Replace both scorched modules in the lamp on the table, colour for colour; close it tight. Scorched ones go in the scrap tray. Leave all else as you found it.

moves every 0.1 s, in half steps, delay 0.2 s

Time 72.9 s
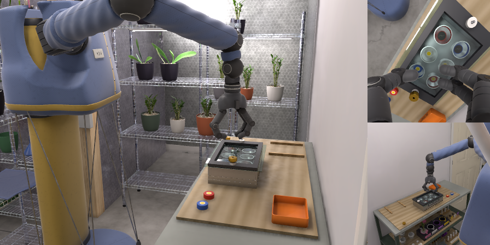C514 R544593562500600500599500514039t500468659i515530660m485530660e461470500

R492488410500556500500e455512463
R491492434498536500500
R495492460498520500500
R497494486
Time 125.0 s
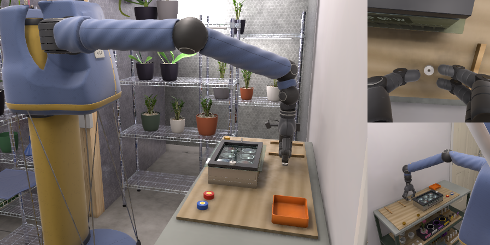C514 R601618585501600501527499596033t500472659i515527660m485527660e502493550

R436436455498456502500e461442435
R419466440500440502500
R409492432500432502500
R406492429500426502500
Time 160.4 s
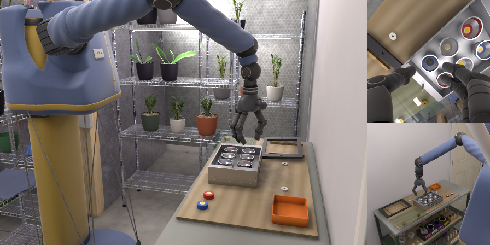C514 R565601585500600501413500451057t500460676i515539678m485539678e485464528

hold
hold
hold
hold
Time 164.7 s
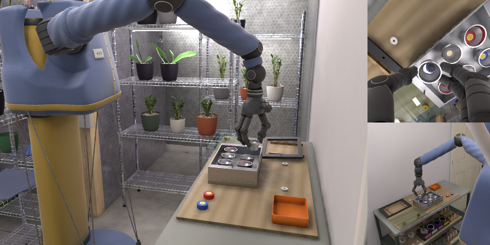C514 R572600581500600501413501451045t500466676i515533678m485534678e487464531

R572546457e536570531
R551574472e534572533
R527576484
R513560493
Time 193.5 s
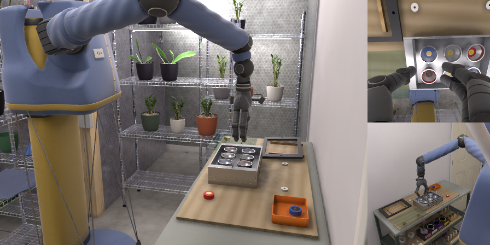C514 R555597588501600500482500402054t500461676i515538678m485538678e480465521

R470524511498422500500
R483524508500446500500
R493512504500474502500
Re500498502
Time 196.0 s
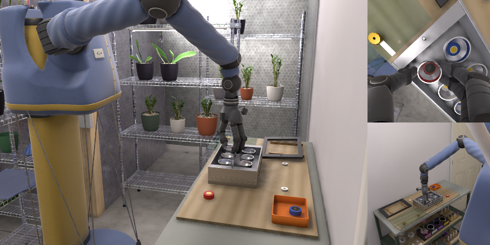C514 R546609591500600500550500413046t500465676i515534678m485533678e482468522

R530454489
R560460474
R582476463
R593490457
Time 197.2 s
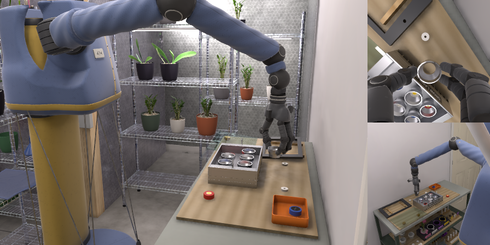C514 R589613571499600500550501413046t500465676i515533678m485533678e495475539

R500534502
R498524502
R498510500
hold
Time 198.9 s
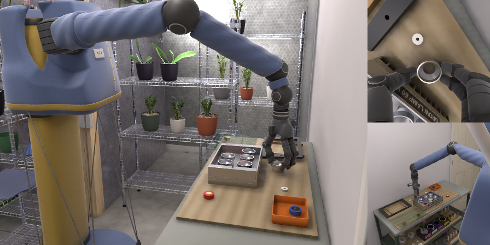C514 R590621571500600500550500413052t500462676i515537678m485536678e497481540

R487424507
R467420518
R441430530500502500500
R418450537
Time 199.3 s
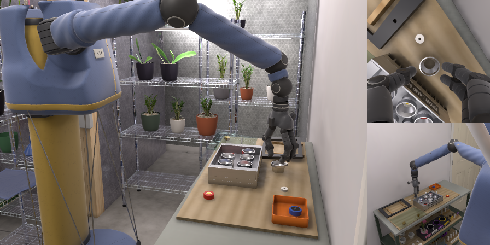C514 R589608571501600500550500413054t500461676i515538678m485538678e493471537

R407464543
R404474546
R402482547
R404488546e475488473
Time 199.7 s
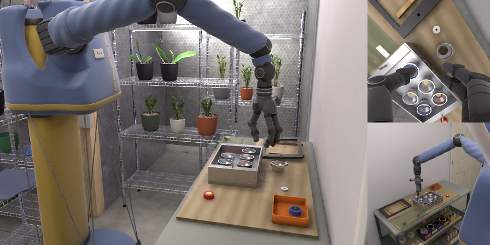C514 R571598579501600500549499413054t500461676i515538678m485538678e484463527

R406500546e481494478
R424512538
R454526523
R480526513
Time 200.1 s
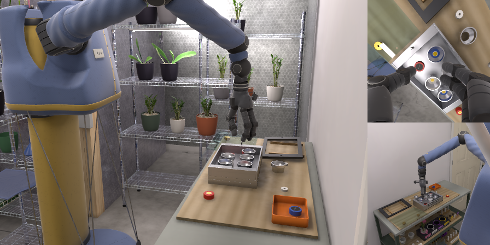C514 R550597589501600500549499413054t500461676i515538678m485538678e479461521

R493512506
R497500503
hold
hold
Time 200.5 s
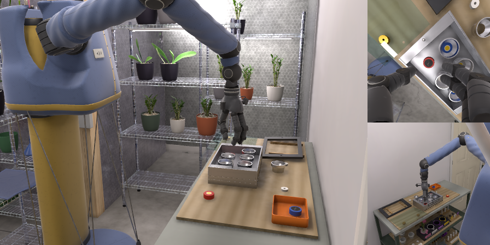C514 R546601591500600500549500413054t500461676i515538678m485538678e480463521

hold
hold
R501500504
hold
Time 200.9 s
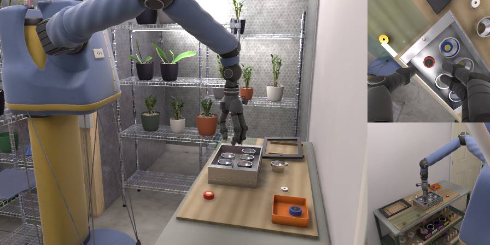C514 R546601591500600500549500413054t500461676i515538678m485538678e480463521

hold
hold
R497512503t500504500i500495500m500496500
R497530503
R498544502i500495500m500496500
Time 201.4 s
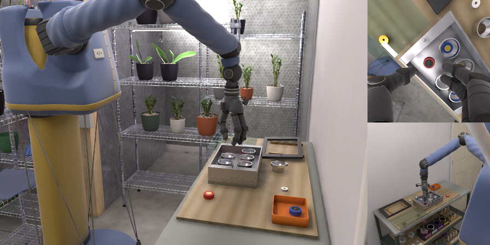C514 R546603591500600500549500413053t500462676i515537678m485537678e480464521

R498548502t500504500i500495500m500496500
R497542503m500496500
R498528500t500501500i500499500m500499500
R498522500t500504499i500497499m500497499
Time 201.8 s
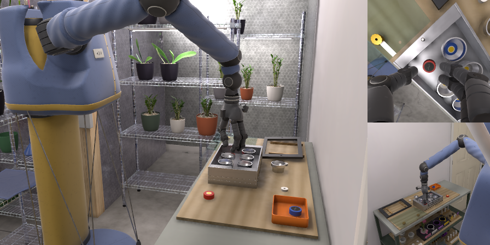C514 R546612591500600500549500413043t500466676i515531678m485532678e483470522

R498520502t500500501i500499500m500499500
R498512502t500503500i500497500m500498500
R498502502t500505499i500495499m500495499
Rt500507498i500494499m500494499
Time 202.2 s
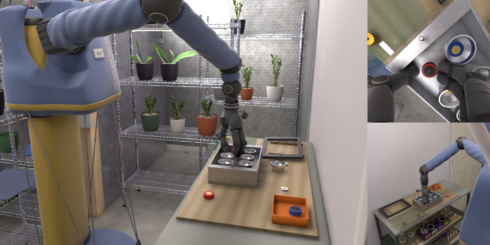C514 R546617591500600500549500413038t500469676i515529677m485530677e483473522

Rt500506499i500496499
Rt500503500i500497500m500498500
Rt500502500i500497500m500498500
R498502500t500503500i500496500m500497500
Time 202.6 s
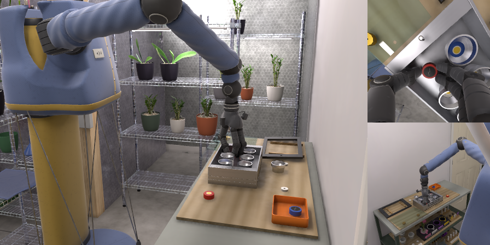C514 R546617591500600500549500413028t500475674i515525677m485525676e483473522

Rt500504500i500495500m500496500
Rt500505499
Rt500506499i500495499
Rt500506499i500495499m500497499
R497502503
R497498503m500496499
R498494502
R498488502
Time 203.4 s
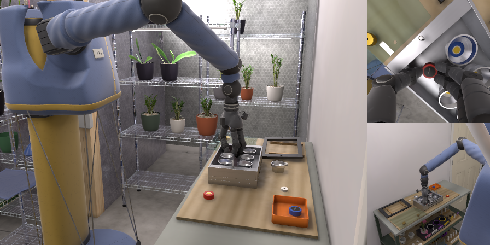C514 R546617591500600500549500413024t500476675i515523677m485523677e483473522

R498484502t500506498i500494498
R498480502
R498478502e498486502
R498484502
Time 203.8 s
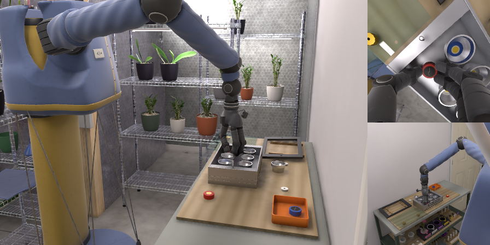C514 R546615591500600500549500413024t500476676i515522677m485522677e483472522

hold
hold
hold
R498482502
R497464503
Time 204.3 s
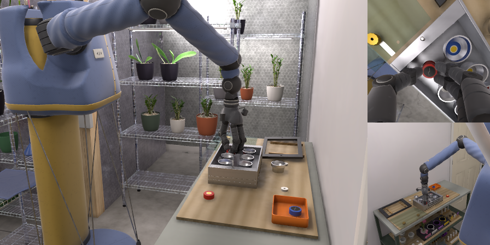C514 R546613591500600500549500413024t500476676i515522677m485522677e483470522

R496448501
R498442498498502500500
R504438483498508500500
R510438461500510500500
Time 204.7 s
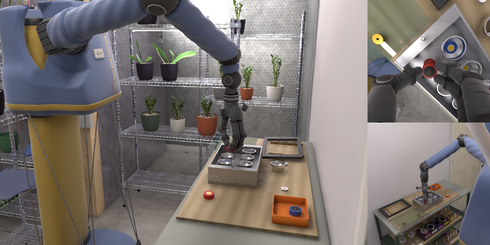C514 R546605591500600500549500413024t500476676i515522677m485522677e480464521

R515460439500512500500
R518480426500514500500
R519494420500514502500e478504474
R521498421500512500500
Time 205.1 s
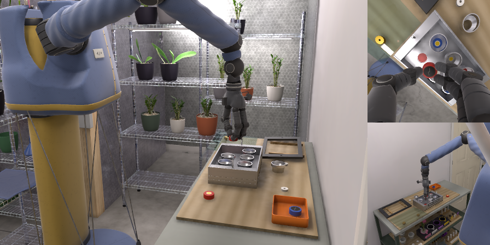C514 R549595580501600500541500409024t500476676i515522677m485522677e473460515

R519498422498514500500
R517496422498514500500
R519496422500514498500
R519498420500514498500
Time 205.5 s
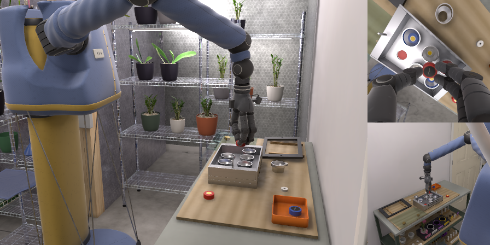C514 R554595560499600500530500405024t500476676i515522677m485522677e469461510

R519502420498516500500
R519506422498516500500
R520512424498514498500e496516491
R519514422498514498500e498518492
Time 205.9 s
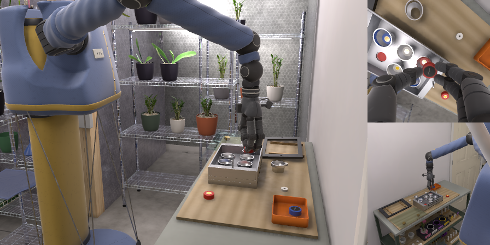C514 R558596544499600500520500402024t500476676i515522677m485522677e465464505

R518516424500516498500e503524495
R518520424500516498500
R518520424498514498500
R517522422498514500500
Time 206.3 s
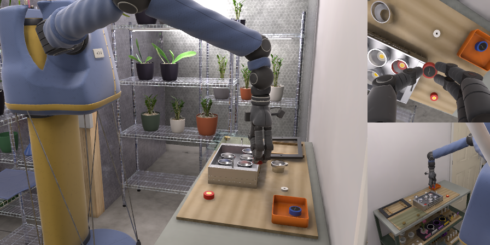C514 R564600524500600500508500400024t500476676i515522677m485522677e465468504

R518524426500514500500
R520524426500514498500
R518524426498512498500
R518524426498510498500
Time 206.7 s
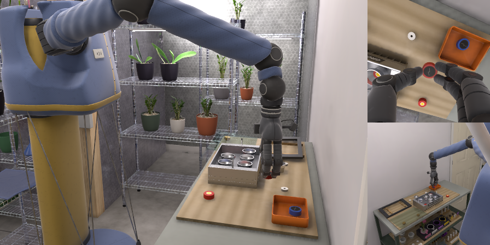C514 R568607506499600501497501400024t500476676i515522677m485522677e467474504

R516530433498510498500
R513536442498510498500t500507498i500494499m500497500
R510540461
R504538481
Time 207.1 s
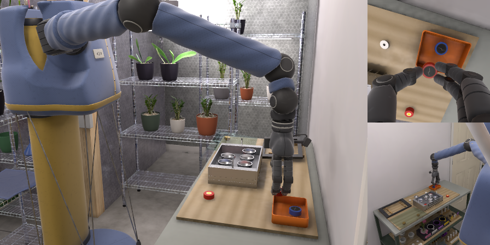C514 R572613492499600500490500401024t500476676i515522677m485522677e471482506

R501530494t500507498i500493498m500495499
R498522500
R498510502
hold
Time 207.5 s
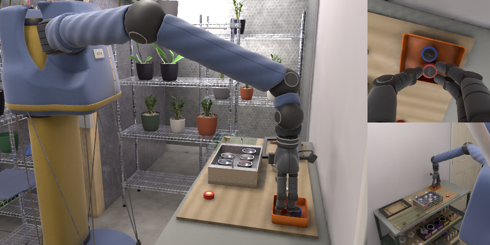C514 R573622487500600500489500401024t500476676i515523678m485522678e473488507

hold
Rt500506498i500495499m500497499
Rt500502500i500498500m500499500
Rt500499500i500501500m500501500
Rt500498500i500502500m500502500
Rt500497500i500503500m500503500
Rt500496500i500504500m500504500
Rt500493500i500506500m500507500
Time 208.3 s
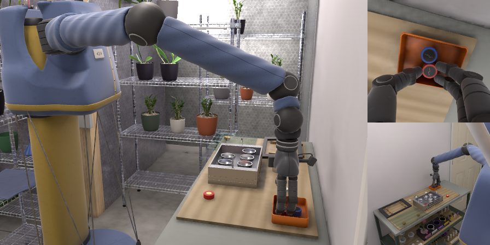C514 R573622487500600500489500401027t500474676i515524678m485524678e473488507

Rt500495500i500505500
hold
hold
R497492503i500501500
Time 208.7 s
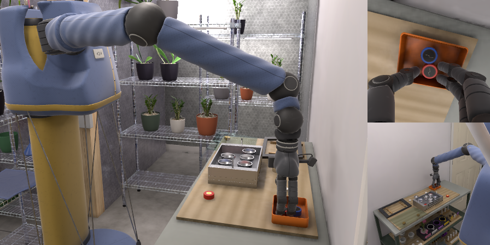C514 R573623487500600500489500401040t500468676i515530678m485531678e473488507

R497478503
R495460505
R481444515
R458440524t500499501
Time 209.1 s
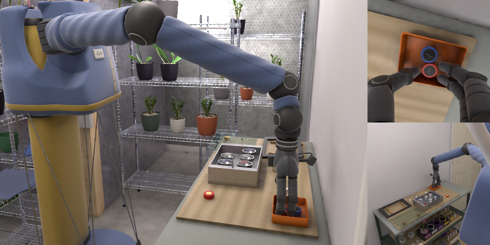C514 R573620487500600499489500401041t500468676i515531678m485531678e471485506

R428460537500498500500
R407486550
R400500555502498502500e428504445
R400502555502496502500e428518446
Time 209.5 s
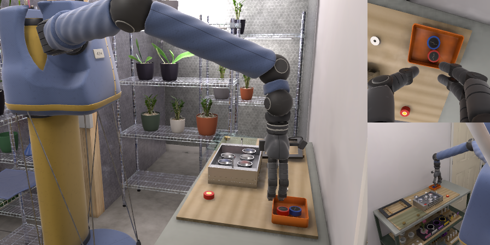C514 R561611494501600499489499401042t500467677i515531678m485532678e457477496

R398502556500496502500
R398502556500496502500
R402500555502496502500
R407500552
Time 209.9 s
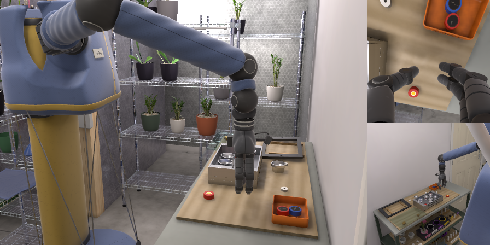C514 R537611507501600499492499400042t500467677i515531678m485532678e440478484

R423502542e459502481
R447502530500498502500e477504489
R473498518e491502496
Re500502500
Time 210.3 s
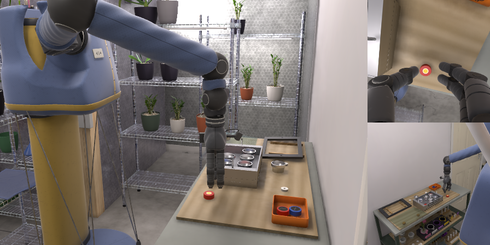C514 R521612515501600499493499400042t500467677i515531678m485532678e429478479

hold
R498498500
hold
hold
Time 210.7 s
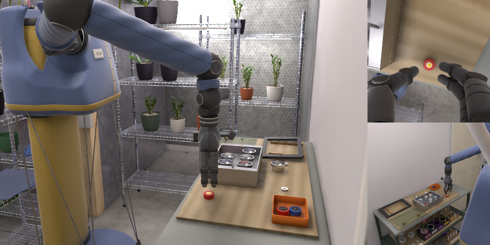C514 R520612516500600499494499400042t500467677i515531678m485532678e429478479

R498516502502500502500
R498536502
R498540502
R498534502
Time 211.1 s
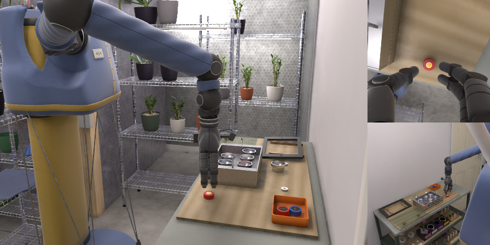C514 R519615516499600501494500400042t500467677i515531678m485532678e430480479

R498530502
R497524503e504526499
R497512503e500520498
R498500502e500514498
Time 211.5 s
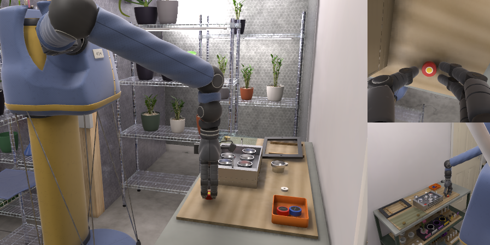C514 R519624516499600501494501400042t500467677i515531678m485532678e432484479

hold
hold
Rt500505500i500496500m500496500
Rt500513500i500488500m500488500
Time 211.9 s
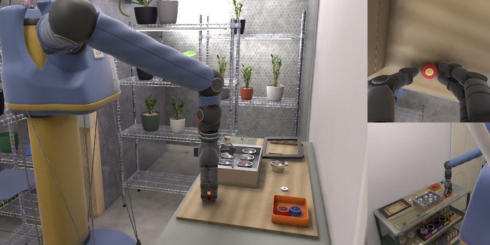C514 R519624516500600501494500400042t500467677i515531678m485532678e432485479

R498496502t500513500i500488500
Rt500506500i500489500m500489500
Rt500504498i500497499m500498499
Rt500511495i500492496m500494497
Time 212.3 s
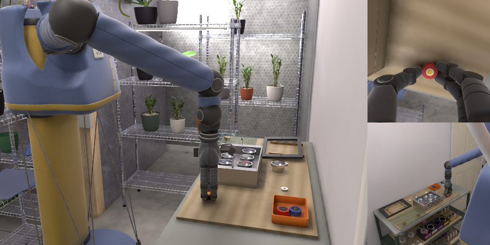C514 R519624516500600501494501400026t500475678i515524679m485523679e431485479

Rt500519493i500488495m500490496
Rt500520492i500486494m500487495
Ri500485495
Rt500518493
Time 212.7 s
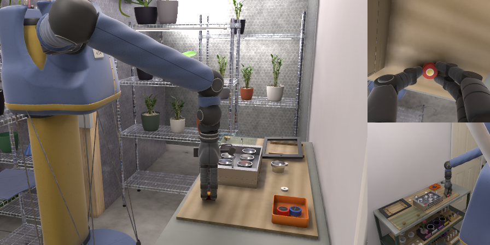C514 R519624516500600501494501400024t500477677i515523678m485523678e431485479

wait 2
R499480504
R500462508
R505442523500496500500
R511430539500490500500
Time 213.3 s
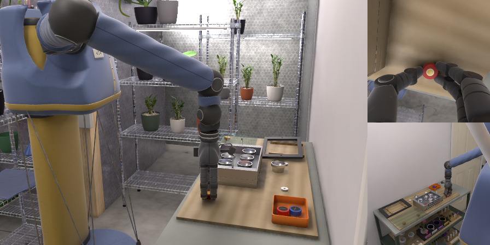C514 R519622517500600501494501400023t500477676i515523678m485522678e430484479

R517422549498486500500e522462516
R519422557498486502500e529460520
R523424567500484502500e534462523
R524438570500482500500e539468526
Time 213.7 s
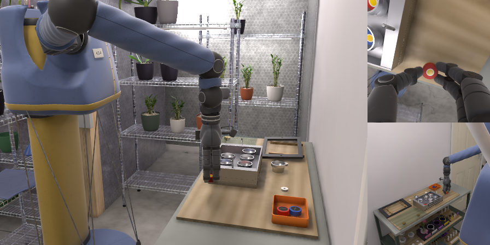C514 R523605527500600500503500400023t500477676i515523678m485522678e434476481

R528460580500482500500e553478533
R531480591500482502500e567488540
R532494595500482502500e572494545
R534498597500480500500e567496544
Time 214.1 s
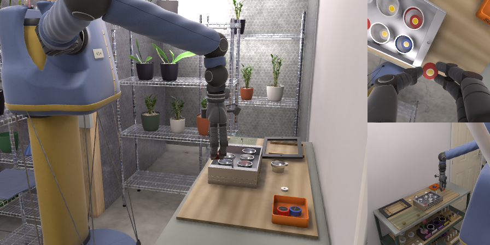C514 R528596541500600500515500401023t500477676i515523678m485522678e445470489

R534496595500480500500e566498547
R531496593502482500500e562498548
R530498596502482500500
R531496593500482500500
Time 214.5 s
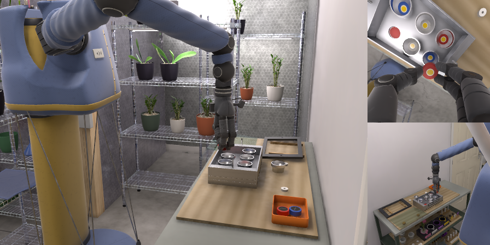C514 R537596565499600500531501405023t500477676i515523678m485522678e460468500

R534498595500482498500
R531506591500484498500
R522534569500486500500
R514562544502488500500e538536532
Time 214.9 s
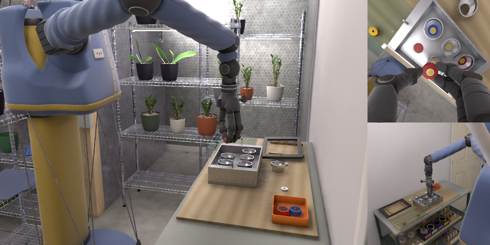C514 R543596583499600500542500409023t500477676i515523678m485522678e475468513

R507568521502492500500
R499560506
R498542500
R498528500
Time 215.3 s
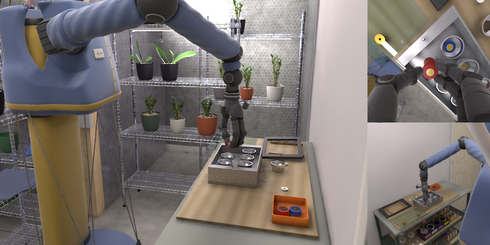C514 R546611591498600500549501413023t500477676i515523678m485522678e482475519

R498518502500500498500
R497516503
R498510502
hold
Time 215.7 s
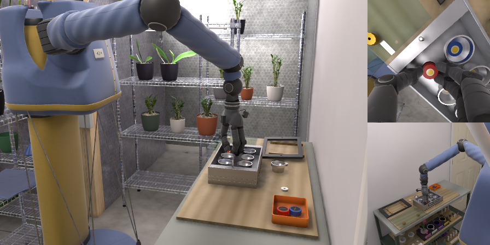C514 R546616591499600500549501413023t500477676i515523678m485522678e482479519

R498500500
hold
Rt500513496i500489497m500490497
Rt500504499i500496499m500497499
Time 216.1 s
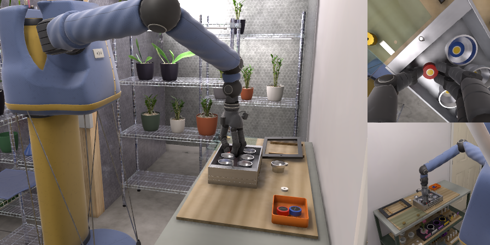C514 R546617591499600500549501413023t500477676i515523678m485522678e482479519

Rt500499500i500501500m500501500
Rt500498500i500502500m500502500
Rt500497500i500503500m500503500
Rt500496500i500504500m500504500
Rt500493500i500506500m500506500
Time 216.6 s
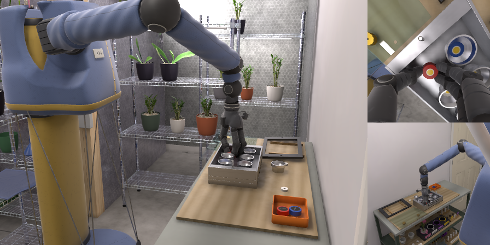C514 R546617591499600500549501413027t500475676i515525678m485525678e482479519

Rt500492500i500506500m500506500
Rt500493500i500506500m500505500
Rm500504500
R498496502m500502500
